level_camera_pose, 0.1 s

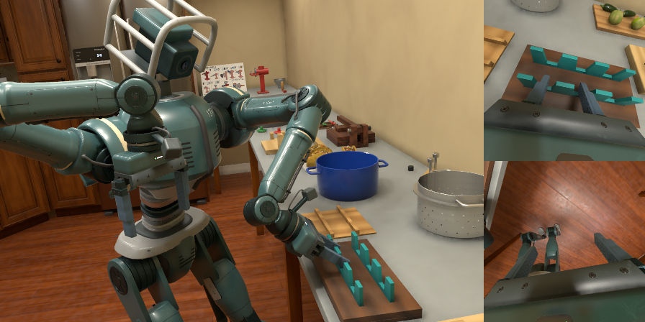R -171 285 654, -1 100 -1, -62 -1 -78, 110. L 168 491 822, 78 62 7, 9 1 -100, 57. Base. Camera 543, -3 29 96, 100 10 0
R457571414499600499438499422110 L542623456578562507509501400057 B500500500

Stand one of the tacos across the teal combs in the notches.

L538619456578562507509500400060
